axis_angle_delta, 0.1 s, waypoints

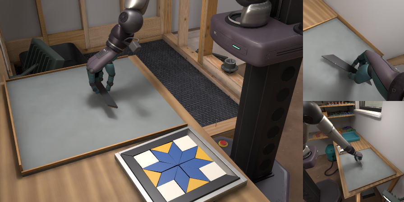R 556 -59 59, 0 0 -100, 100 0 0, 10, tips 15 28 124, 15 64 125, 7 44 68, -10 40 60, -21 40 54. Base. Camera 794 858 650, -34 -75 -57, -91 41 0

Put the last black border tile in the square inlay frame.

position: -2.9 5.7 1.0; rotation: -0.15 0.97 0.18 0.1; gripper: 0.0; thumb: 0.0 0.7 -0.2; index: 0.1 -0.7 -0.2; middle: 0.0 0.0 -0.1; ring: 0.0 0.1 -0.1; little: 0.0 0.1 -0.1
base: 0.0 0.1 0.0
